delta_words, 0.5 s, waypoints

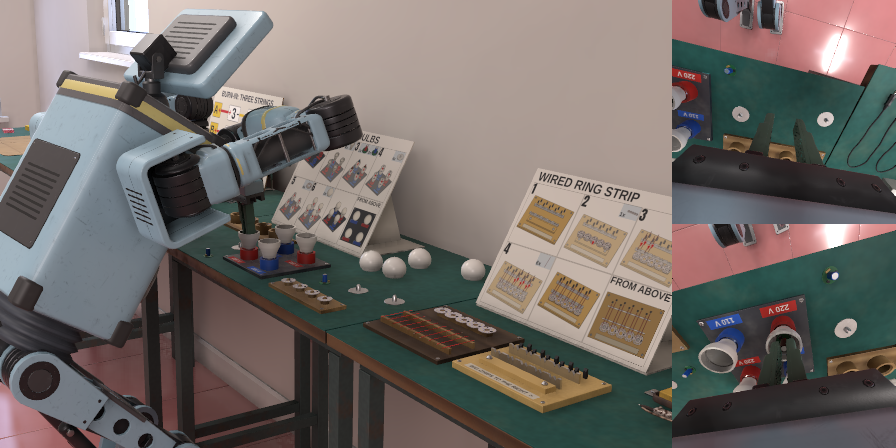R -196 524 2098, 11 99 7, -54 0 84, 9. L -337 469 2260, 0 100 0, -54 0 84, 28. Base. Camera 603, 0 24 97, 100 -1 0

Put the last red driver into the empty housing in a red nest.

R down 6 near 1 tipaway 0 open 15 L tipaway 0 B500500500
